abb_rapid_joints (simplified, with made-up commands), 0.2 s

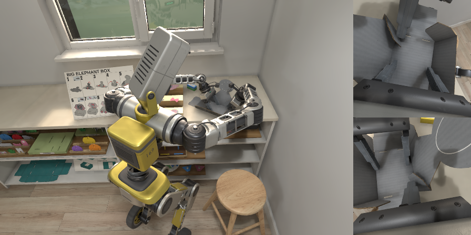R joints 87 29 -106 56 -52 55 -80, 610 -136 35, 16 53 -83, 98 0 19, 0. L joints 78 5 -90 47 -71 61 -57, 567 -57 17, 0 -53 -85, -100 0 0, 77. Torso joints 285. Base. Camera -441 -516 923, 59 45 -67, 57 -82 -5
T_ROB_R: MoveAbsJ [87.5,29.4,-105.5,56.2,-52.4,54.5,-80.1], v10, fine, tool0;
T_ROB_R: g_MoveTo 0.0;
T_ROB_L: MoveAbsJ [78.4,5.2,-89.8,46.6,-71.2,61.3,-56.6], v10, fine, tool0;
T_ROB_L: g_MoveTo 76.5;
Set_torso [284.5];
Set_base [0.0,0.0,0.0];

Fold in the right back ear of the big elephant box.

T_ROB_R: MoveAbsJ [86.5,26.9,-105.1,52.8,-51.9,55.4,-80.7], v80, fine, tool0;
T_ROB_R: g_MoveTo 0.2;
T_ROB_L: MoveAbsJ [78.1,4.9,-90.0,46.2,-71.4,61.0,-56.7], v20, fine, tool0;
